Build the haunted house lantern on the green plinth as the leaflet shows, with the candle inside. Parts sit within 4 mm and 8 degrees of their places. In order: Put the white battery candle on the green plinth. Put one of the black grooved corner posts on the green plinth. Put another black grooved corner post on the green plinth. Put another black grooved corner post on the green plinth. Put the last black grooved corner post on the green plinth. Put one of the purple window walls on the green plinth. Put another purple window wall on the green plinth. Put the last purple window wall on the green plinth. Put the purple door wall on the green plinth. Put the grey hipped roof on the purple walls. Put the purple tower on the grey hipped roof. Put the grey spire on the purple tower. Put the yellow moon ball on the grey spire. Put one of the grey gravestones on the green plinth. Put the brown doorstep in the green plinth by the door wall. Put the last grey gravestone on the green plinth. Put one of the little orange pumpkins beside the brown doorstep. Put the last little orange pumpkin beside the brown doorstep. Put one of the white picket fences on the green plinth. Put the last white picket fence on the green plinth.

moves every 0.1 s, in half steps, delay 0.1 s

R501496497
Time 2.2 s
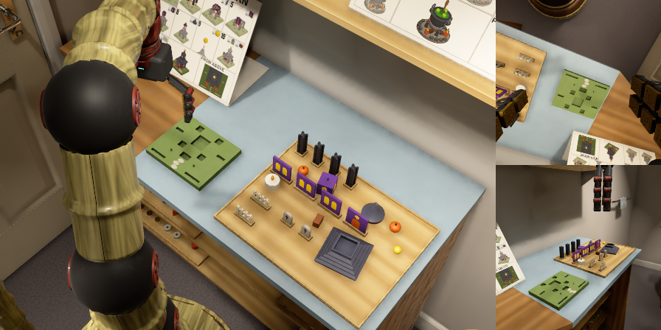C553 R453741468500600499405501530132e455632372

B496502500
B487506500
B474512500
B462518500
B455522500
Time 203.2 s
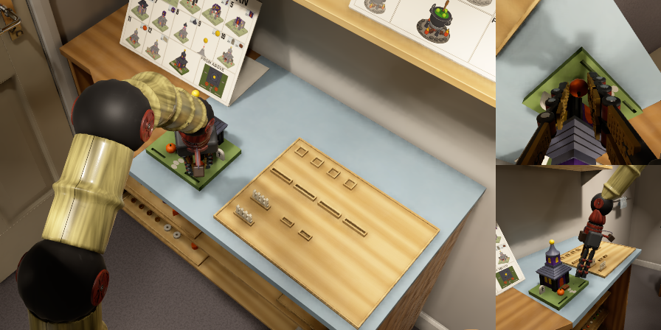C553 R471807485497596528401500487026e452664397

R495508518
R500502507
R500498500
hold
hold
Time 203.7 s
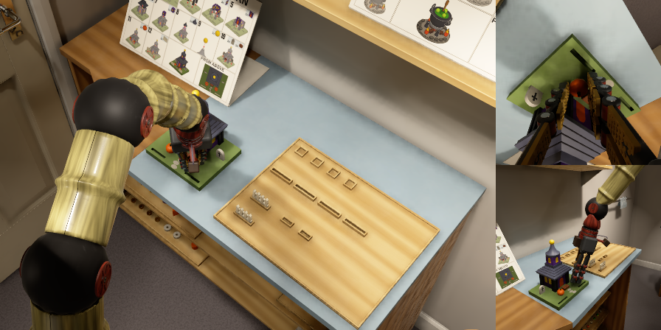C553 R467811491495596529401500485026e451667400

hold
hold
R503496498
R505496497
R505496497
hold
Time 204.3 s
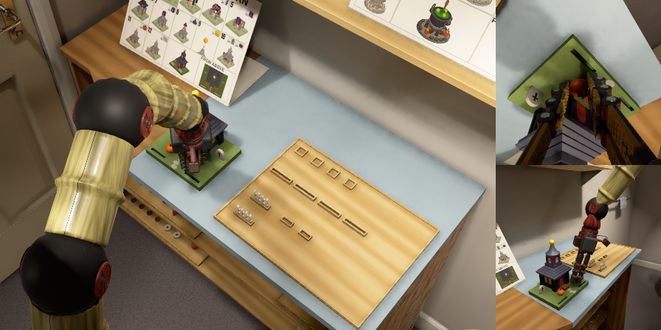C553 R467811490495596529401500485026e451667400

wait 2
R500498500
R497500502
R497504502
R498506501
R501508497
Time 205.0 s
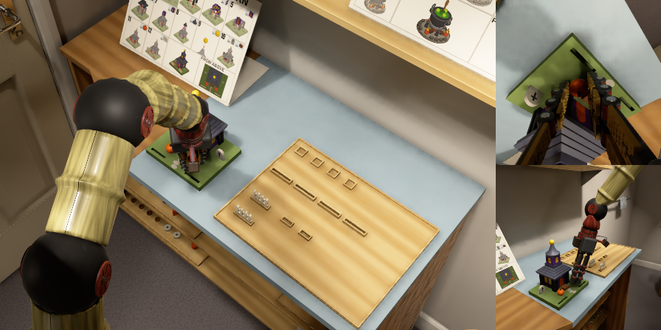C553 R467811491496596529401500485026e451668401

R501508497
hold
R501500497
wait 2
R501496497500500500510
R501496497500500500507
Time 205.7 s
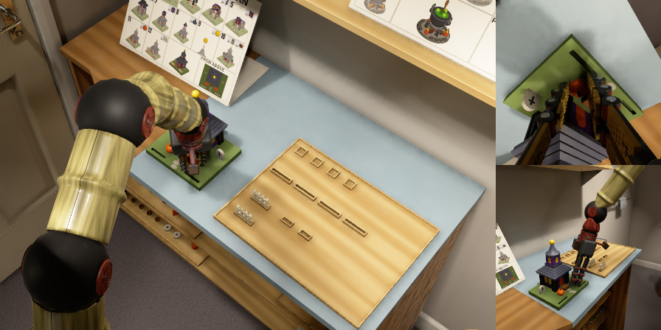C553 R466813491496596529401500485026e451669402

hold
hold
hold
hold
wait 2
R504476491
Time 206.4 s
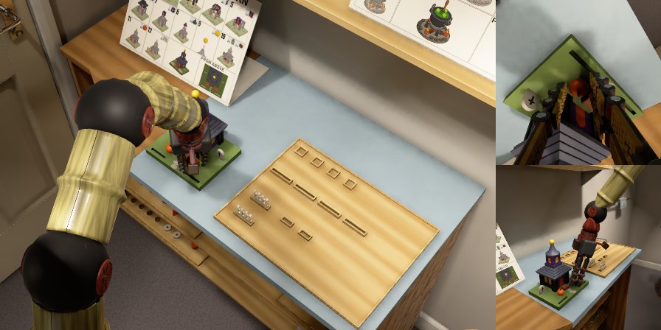C553 R466813491496596529401500485033e451669402

R507458484500498500500
R523448473498490497500
R545458462493482493485
R563472458489474490500
R574488456486468490500
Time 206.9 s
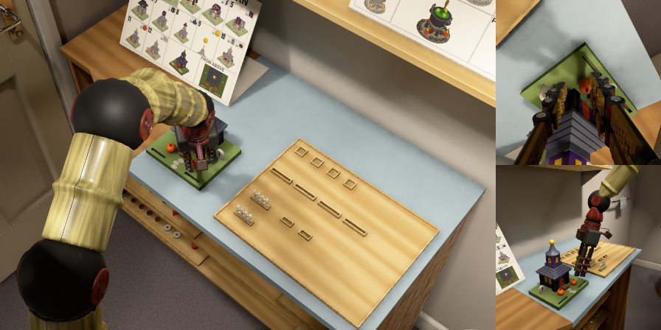C553 R472804485496597526403503476033e452664396

R579494457484464489500
R580496454484464489500
R580494454485464491500
R578494455483464492500
R575496458483464492500
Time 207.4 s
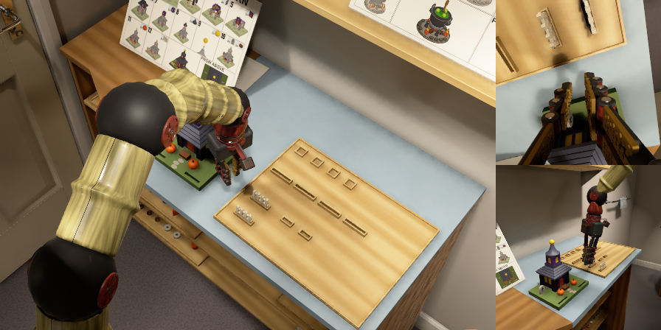C553 R490803476498599514414505449018e461663394

R570500461484468493500
R557504467488474496500
R543506475491480496500
R525508484495488496500
R512510490496494498500
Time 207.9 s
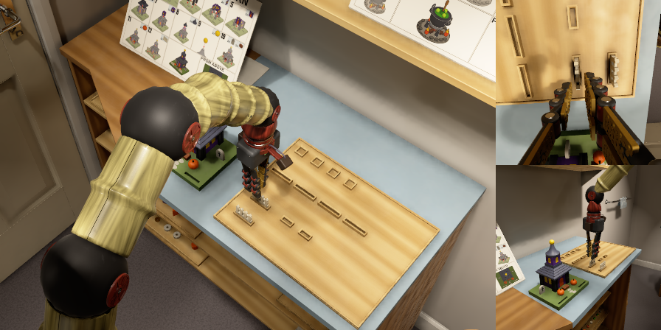C553 R506804467499600502430501428018e468666394

hold
R501500497
hold
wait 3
R498498497
R496498498
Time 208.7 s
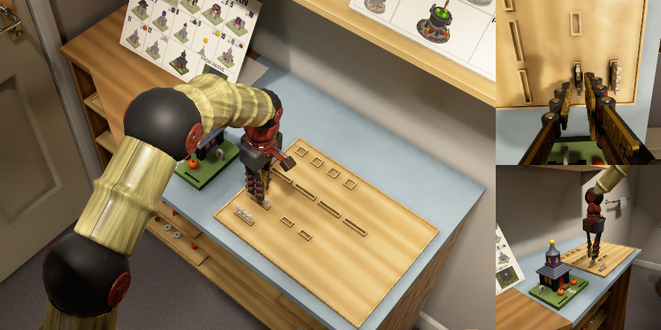C553 R507806466500600500432500427018e469667395

hold
hold
hold
R501506497
R502516496500498500500
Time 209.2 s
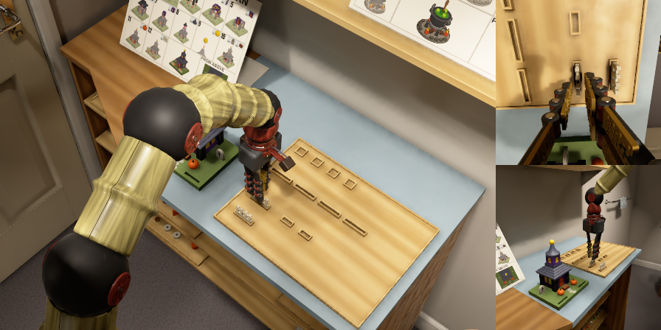C553 R507806466500600500432500427018e469667395

R501522494
R501520497500500500482
R499510498
R500502500
hold
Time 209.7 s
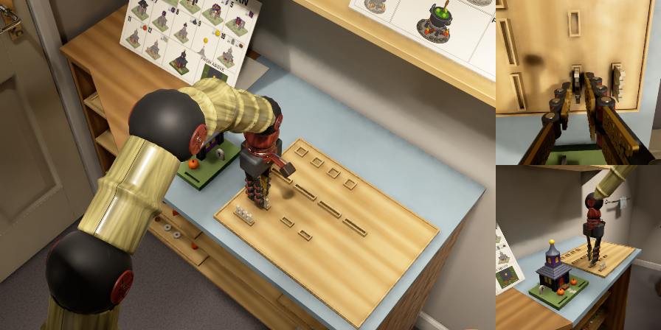C553 R507811465500600499432499426017e470670397

hold
hold
hold
hold
R496482498
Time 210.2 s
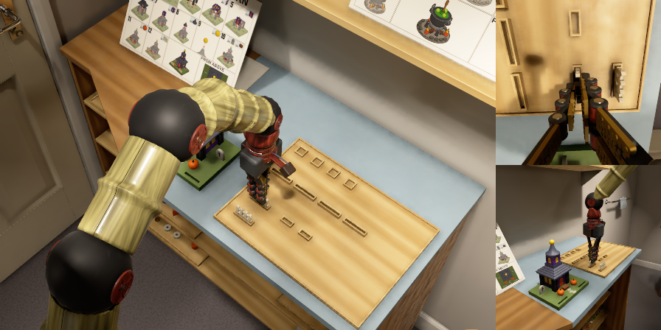C553 R507811465500600500432500426005e470670397

R493470500
R475464509
R454472517
R428480529
R410484538500498500500
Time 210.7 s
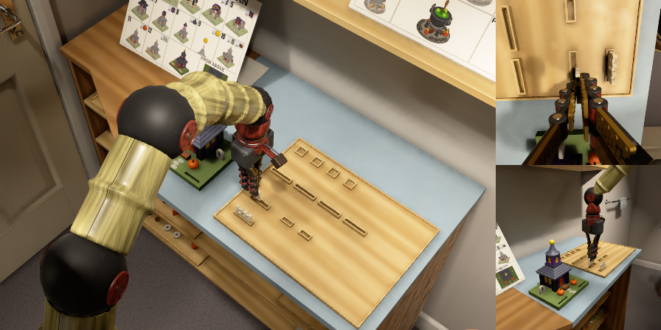C553 R501805468500600500432500426005e467667396

R399486542
R396484544
R396484544
R396484544499498503500
R397486543
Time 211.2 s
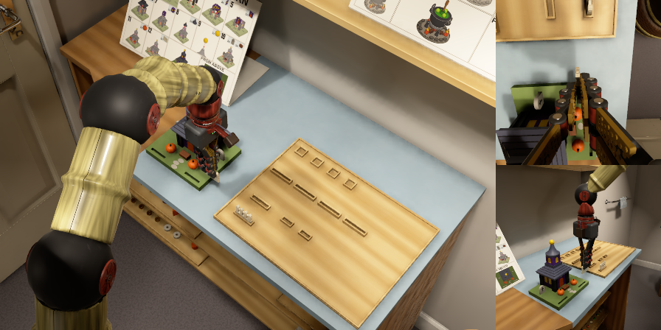C553 R475802480501600499433500426005e454666401

R398486545
R397486543502500503500
R399486547
R409498548
R427510549501498502500
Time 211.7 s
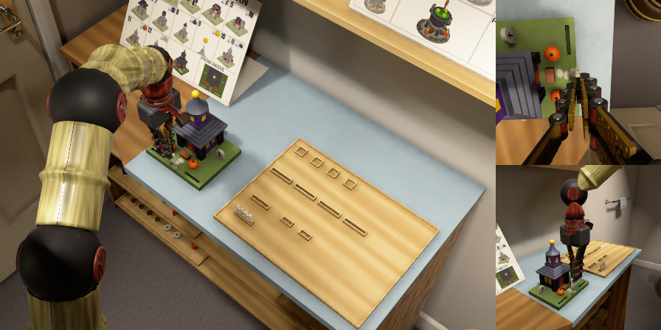C553 R449799493500600499434500425005e441668406

R458528546
R487536539
R504532526
R511518514
R509506504
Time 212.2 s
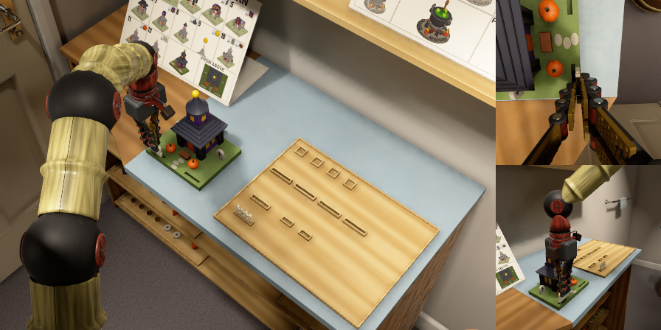C553 R442807504500600499434499425005e437678415

hold
hold
R501496497
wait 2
R502496496
R504494495
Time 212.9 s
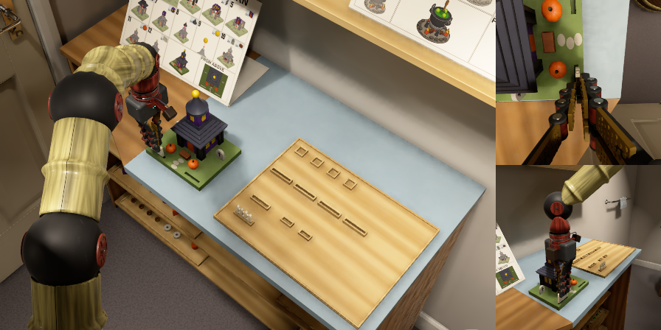C553 R442808504500600500434500425005e437679416

Re502506515
hold
hold
hold
R502498499
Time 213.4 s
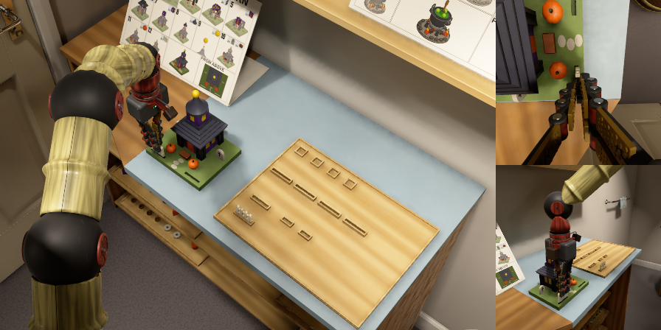C553 R443808504500600500434499425005e437679416

R504502500
R504506500
R503508498500502500500
R501508497
R501508497
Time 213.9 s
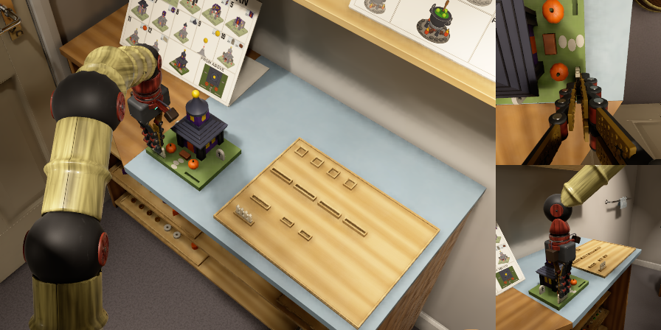C553 R443809504500600499434499425005e438680417

R501508497
hold
hold
hold
hold
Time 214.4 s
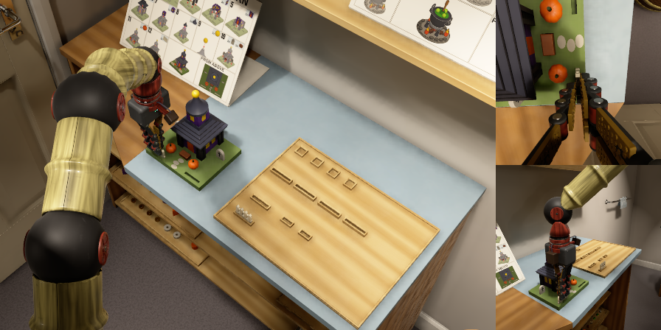C553 R443811504500600500434499425005e438681417

R502496499500500500510
R502496499500500500507
hold
hold
hold
hold
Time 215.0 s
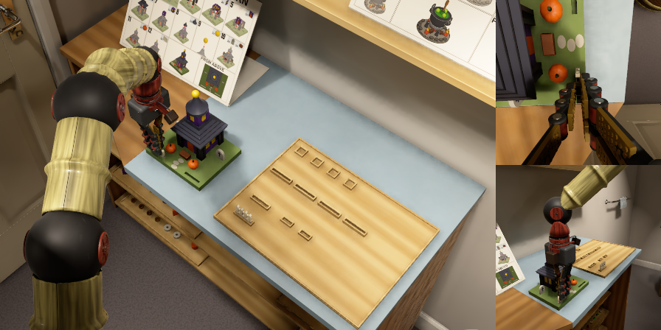C553 R443811504500600499434499425007e438681417

hold
hold
R501482497
R504468495
R513458487
R527462471500500500505
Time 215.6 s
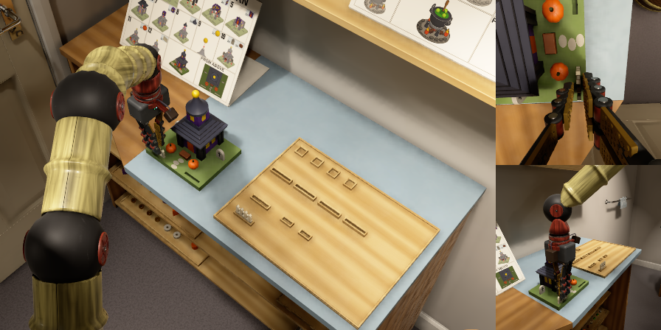C553 R443808504500600500434500425013e438679416

R546470457
R564480443
R576490433
R582494427
R584498423
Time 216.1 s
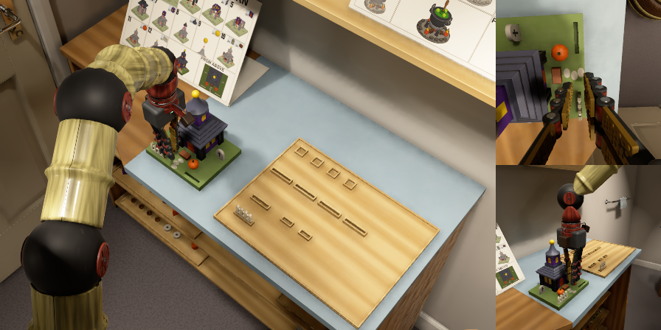C553 R455802493500600500434500425018e444670408

R584498423
R584496423499502498500
R585496425
R586496422
R584496423
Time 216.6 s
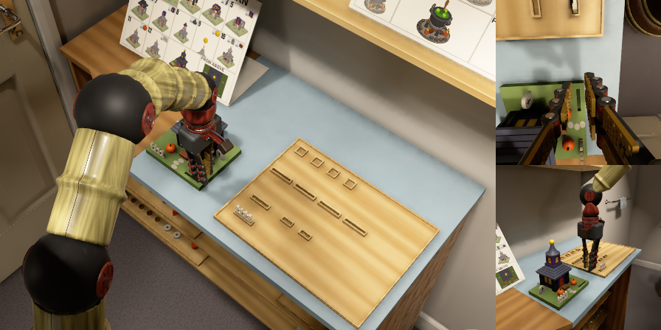C553 R474802475500600500433500426018e454663397

R578498429
R568502438499502498500
R551504454
R536506468
R520510480
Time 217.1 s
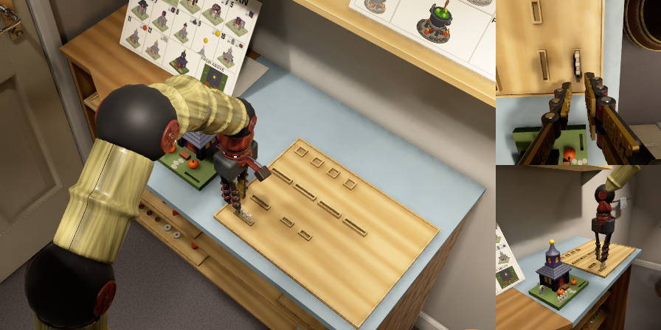C553 R495803457499600500432500426018e462659389

R510510489
R503506493
hold
hold
hold
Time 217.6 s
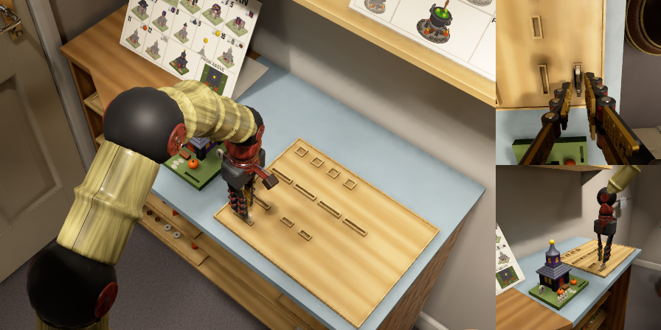C553 R498805454500600500432500426018e464660389

hold
hold
R497496499
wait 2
R499498498
hold
R499500498
R499508498
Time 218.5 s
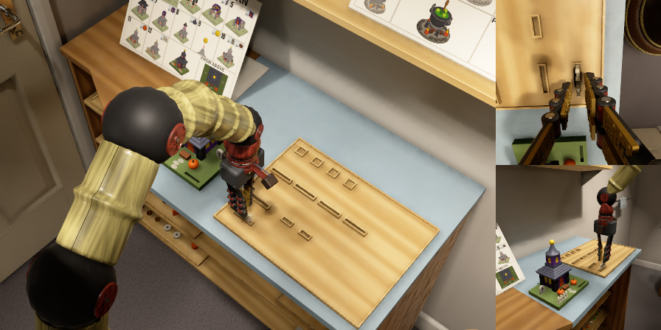C553 R497805454500600500432500426018e464660389

R499518498
R501522497
R502520499500500500482
R502512499
R499504498
